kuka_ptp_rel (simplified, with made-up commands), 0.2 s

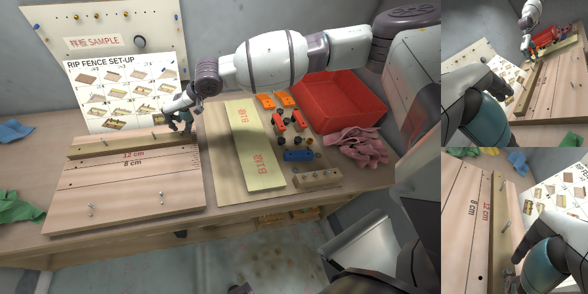R joints 99 54 -103 112 68 -39 19, 645 -124 112, -1 1 -100, 67 74 0, 12, tips 22 35 153, 23 81 155, 9 54 93. L joints 44 54 0 78 108 -98 -70, 636 513 241, 9 -34 -94, -22 91 -35, 119, tips 21 14 152, 30 -130 154, 6 -130 154. Torso joints 530. Base. Head -27 54. Camera 143 -33 656, 53 -27 -81, -46 -89 0

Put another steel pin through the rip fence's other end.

R: PTP_REL {A1 0.84, A2 4.58, A3 0.24, A4 3.93, A5 1.36, A6 -0.65, A7 -2.25}
R: GRIP(12.0)
L: PTP_REL {A1 -0.05, A2 0.02, A3 0.04, A4 0.16, A5 0.01, A6 0.05, A7 0.10}
